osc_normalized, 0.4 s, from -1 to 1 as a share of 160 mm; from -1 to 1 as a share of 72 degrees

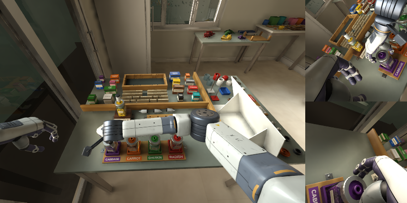R 423 207 123, 0 -1 -100, 70 71 -1, 68, tips 15 5 125, 23 88 125, 6 88 125, -10 40 66, -21 39 60. L 331 349 303, 0 0 -100, -87 50 0, 26, tips 15 -26 124, 23 -67 125, 6 -67 125, -10 -40 66, -21 -39 60. Base. Camera 131 -4 699, 70 -3 -72, -4 -100 0

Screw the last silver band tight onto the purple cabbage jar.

[-0.008, -0.002, 0.001, 0.004, 0.000, 0.501, -0.42, 0.000, 0.000, 0.000, 0.000, 0.000, 0.000, 0.000, 0.000, 0.000, 0.000, 0.000, 0.000, 0.000, 0.000, 0.000, 0.000, 0.000, 0.000, 0.000, 0.000, 0.000, 0.46, 0.000, 0.000, 0.000, 0.000, 0.000, 0.000, 0.000, 0.000, 0.000, 0.000, 0.000, 0.000, 0.000, 0.000, 0.000, 0.000, 0.000, 0.000]
